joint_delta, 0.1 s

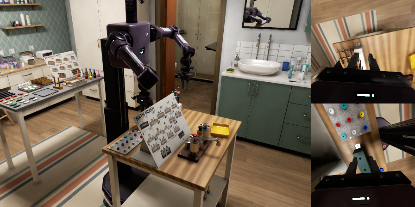R joints 60 23 -117 123 -72 -45 122, 166 -75 112, 0 0 -100, -93 37 0, 36. L joints 79 79 -106 124 -68 -17 18, 323 319 192, 0 0 -100, 92 -40 0, 32. Torso joints 922. Base. Camera 815 -1374 814, -37 84 -40, 92 40 -1

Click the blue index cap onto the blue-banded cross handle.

R501502500499502502497500 L500497500497499501501500 B489499548
